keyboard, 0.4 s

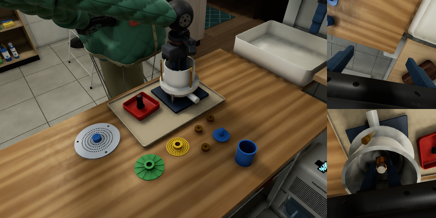R 32 501 714, 0 100 0, -80 0 -60, 21. L 409 283 613, 0 100 0, 75 0 67, 110. Camera 604, -3 69 73, 100 5 0

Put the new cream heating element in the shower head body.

R> a1 f3 x9
